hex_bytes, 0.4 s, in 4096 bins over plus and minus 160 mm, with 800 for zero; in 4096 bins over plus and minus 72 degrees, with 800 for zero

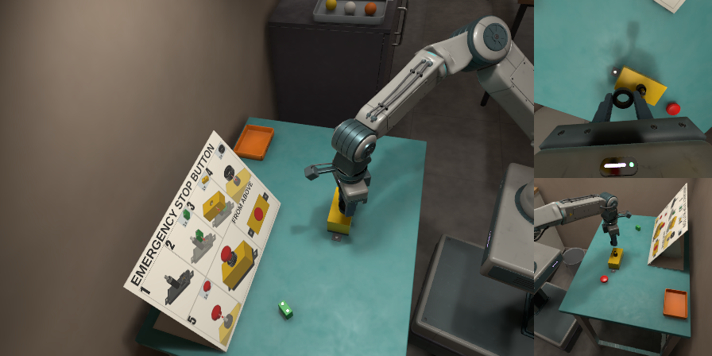R 108 776 543, -2 100 1, -20 -1 98, 37. Base. Camera 893, -9 77 64, 99 11 0

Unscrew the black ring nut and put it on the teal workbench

8874849C180B7FD90AFFF800800801
